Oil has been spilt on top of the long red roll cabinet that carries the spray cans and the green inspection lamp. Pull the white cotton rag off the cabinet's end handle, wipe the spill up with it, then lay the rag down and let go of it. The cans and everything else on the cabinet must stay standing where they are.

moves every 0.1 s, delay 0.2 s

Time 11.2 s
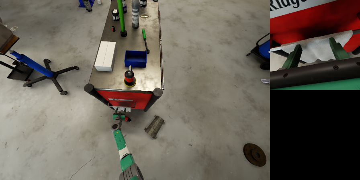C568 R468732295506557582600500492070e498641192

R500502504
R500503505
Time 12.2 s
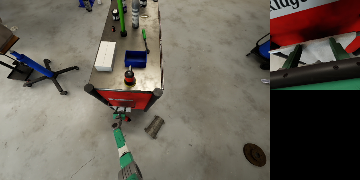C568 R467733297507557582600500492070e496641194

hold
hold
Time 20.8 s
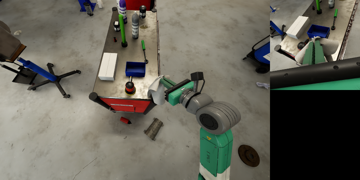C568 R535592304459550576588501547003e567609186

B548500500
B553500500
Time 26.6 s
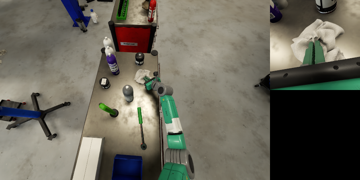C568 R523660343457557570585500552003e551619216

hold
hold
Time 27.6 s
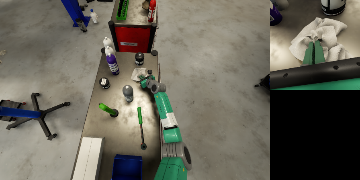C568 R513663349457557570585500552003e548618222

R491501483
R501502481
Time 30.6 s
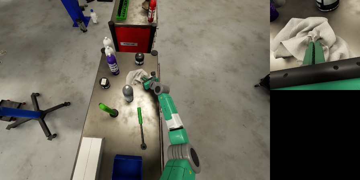C568 R518665348457557570585500552003e553614223

R474502492
R480502486
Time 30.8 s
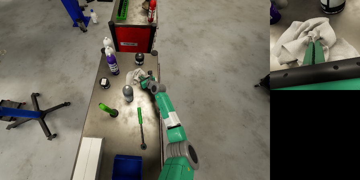C568 R512665349457557570585500552003e552614224

R490502482
R501502480
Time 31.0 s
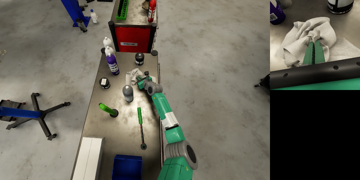C568 R508665346458557570585500552003e552616222

R512503482
R521503486
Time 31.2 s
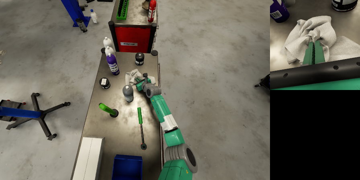C568 R508665342457557570585500552003e552617218

R526502492
R529502498
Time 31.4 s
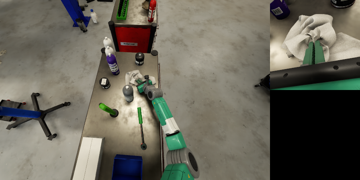C568 R511665339457556571585500552003e554617214

R526503506
R520502513
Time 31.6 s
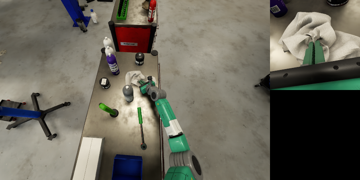C568 R517665339457557570585500552003e556615214

R514502513
hold
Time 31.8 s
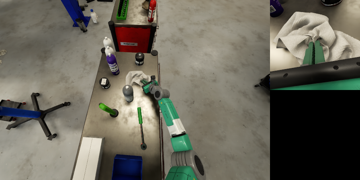C568 R521665341457557570585500552003e557614216

hold
hold
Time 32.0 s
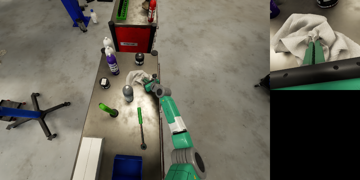C568 R523665343457557570585500552003e557613218

hold
R497502508499500499500
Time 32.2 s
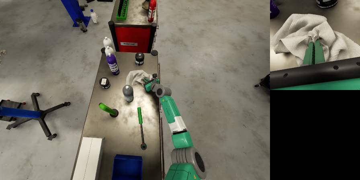C568 R523665343457557570585500552003e557613218

R492502515
R483502515e492499518
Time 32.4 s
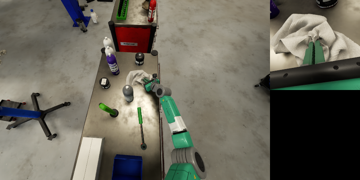C568 R522665344457557570585500552003e557612219

R477502510e491501513
R472502503e492503507
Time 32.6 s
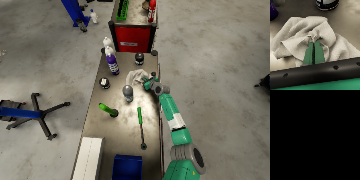C568 R519665348457558570585500552003e555612223

R472502496e494505501
R478502489499500500500e496507493
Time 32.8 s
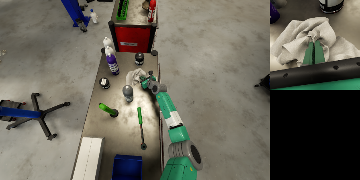C568 R515665349458558570585500552003e555612224

R485502484
R495502481
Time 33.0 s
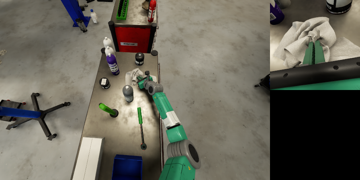C568 R509665348458557570585499552003e553613224

R506502481
R517502483
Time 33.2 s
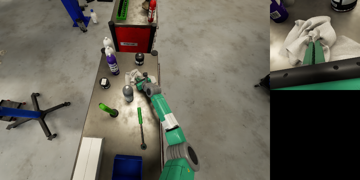C568 R507665344458558570585500552003e553615221

R524502488
R528502496
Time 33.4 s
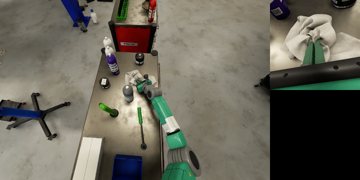C568 R509665341458557570585500552003e554616218

R529502503
R524502510
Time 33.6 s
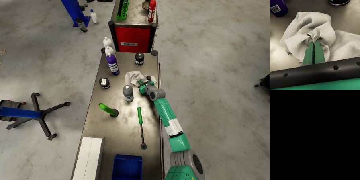C568 R514665339457557570585500552003e556615215

R517500513
R510491510
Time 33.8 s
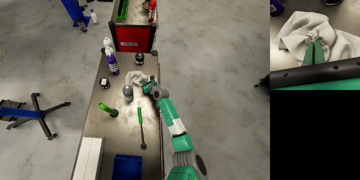C568 R520665340457558570585500552003e558612216

R506480505e506493502
R503465502e511490498
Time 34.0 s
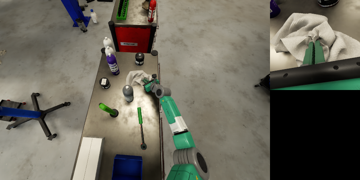C568 R522664342457558569585500552003e559612217

R503455501e515484498
R504449501e515482499
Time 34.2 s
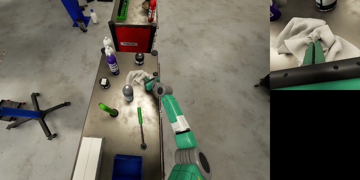C568 R523659343458558569585500552003e560610218

R503449501e508491499
R503449498e502500497
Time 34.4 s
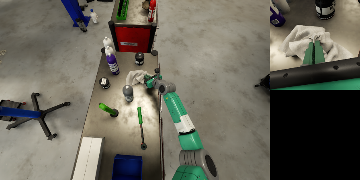C568 R524649343458558570586500552003e563607218

R505450494e502500496
R509450489e507494493
